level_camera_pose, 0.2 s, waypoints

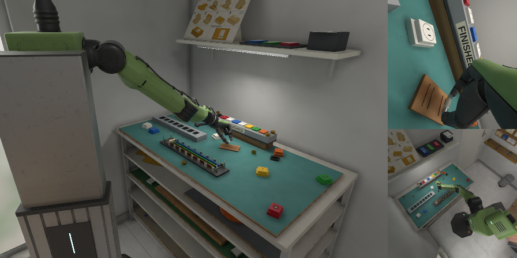R 201 601 1238, 48 81 -33, 59 -2 81, 19, tips 15 23 124, 15 71 125, 7 44 64, -10 42 57. Base. Camera 1483, 1 40 92, 100 -1 0
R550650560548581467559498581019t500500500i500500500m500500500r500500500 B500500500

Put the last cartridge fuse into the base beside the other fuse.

R539647561543584468565496576004t501508499i501492498m500501499r500501499
